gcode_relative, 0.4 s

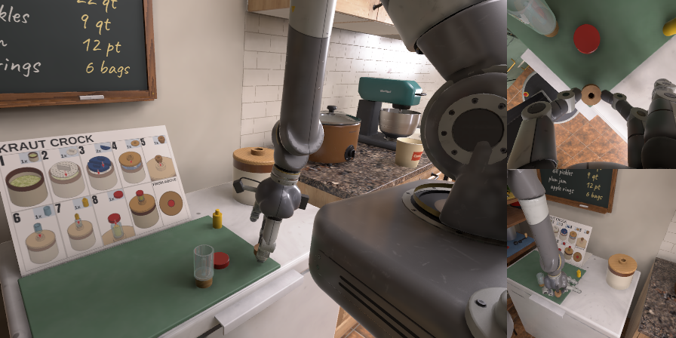R 429 36 59, 14 14 -98, 82 -57 3, 32, tips 0 -29 175, 30 112 167, 0 26 178, -30 115 165. Camera -83 398 472, 80 -50 -34, -52 -85 5

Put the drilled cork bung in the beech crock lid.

G91 G1 X22.5 Y-11.2 Z40.1 A0.2 B-0.1 C-4.5 S17.2
M100 (index) 0.0 -1.4 0.9
M100 (ring) 0.0 -8.1 5.3
